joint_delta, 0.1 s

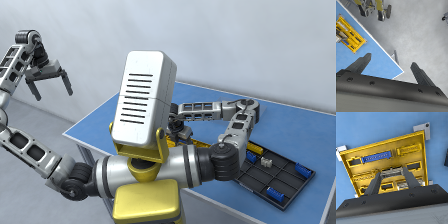R joints 82 30 -87 112 -106 96 118, 404 -95 54, 14 -10 -98, -60 -80 0, 58. L joints 170 42 -139 79 -43 115 -157, 347 328 440, 0 0 -100, 0 100 0, 110. Torso joints 386. Base. Camera -566 -153 927, 82 8 -57, -2 -99 -17

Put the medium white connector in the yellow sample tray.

R495499504500498504500490 L500501500501500499500500
